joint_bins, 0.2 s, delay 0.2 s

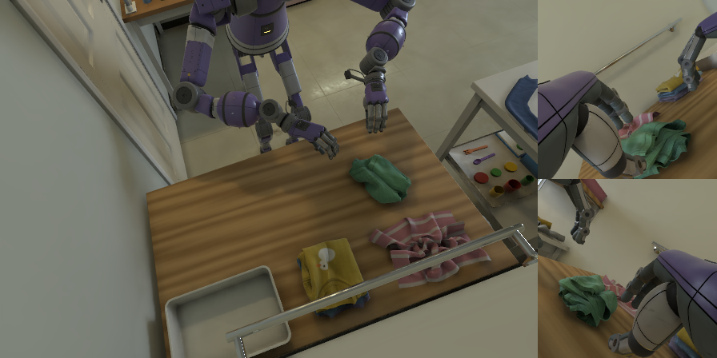R joints 81 37 -69 104 -1 -29 61, 613 9 76, 53 37 -77, 63 44 64, 43, tips 15 18 124, 21 76 125, 4 76 125, -13 77 122. L joints 70 60 -55 116 -3 -29 69, 596 160 101, 60 -24 -76, -71 29 -64, 44, tips 15 -17 124, 21 -77 125, 4 -76 125, -12 -78 122. Torso joints 330. Base. Camera 1103 -258 872, -50 6 -86, 31 94 -11

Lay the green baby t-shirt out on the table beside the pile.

137 127 120 113 137 148 124 115 128 128 128 128 128 128 128 128 128 128 127 128 119 121 134 123 111 129 136 113 128 127 128 128 129 128 128 128 128 128 128 128 128 128 128 128
